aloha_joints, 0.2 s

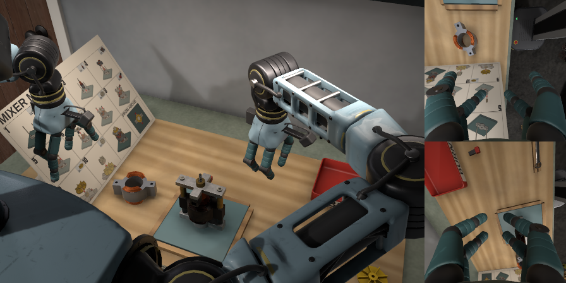R joints 107 47 -105 98 -84 83 67, 514 -211 198, 9 -1 -100, -95 31 -9, 25, tips 18 -21 131, 19 21 131, -19 21 131, -19 -21 131. L joints 102 59 -93 123 -81 92 -119, 392 194 211, 0 -1 -100, -100 6 0, 112, tips 19 64 132, 19 -71 129, -19 -24 131, -19 24 131. Torso joints 754. Base. Camera -116 -324 780, 72 27 -64, 34 -94 -1
[1.779, 1.031, -1.627, 2.151, -1.410, 1.607, -2.078, 1.00, 0.019, 0.064, 0.132, 0.019, -0.071, 0.129, -0.019, -0.024, 0.131, -0.019, 0.024, 0.131, 1.860, 0.824, -1.828, 1.705, -1.461, 1.451, 1.176, 0.23, 0.018, -0.021, 0.131, 0.019, 0.021, 0.131, -0.019, 0.021, 0.131, -0.019, -0.021, 0.131, 0.754, 0.000, 0.000, 0.000]

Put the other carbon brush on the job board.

[1.778, 1.031, -1.627, 2.152, -1.411, 1.606, -2.078, 1.00, 0.019, 0.064, 0.131, 0.019, -0.071, 0.129, -0.019, -0.024, 0.132, -0.019, 0.024, 0.131, 1.870, 0.711, -1.815, 1.721, -1.475, 1.416, 1.851, 0.23, 0.018, -0.020, 0.131, 0.019, 0.021, 0.131, -0.019, 0.020, 0.131, -0.019, -0.020, 0.131, 0.754, 0.000, 0.000, 0.000]
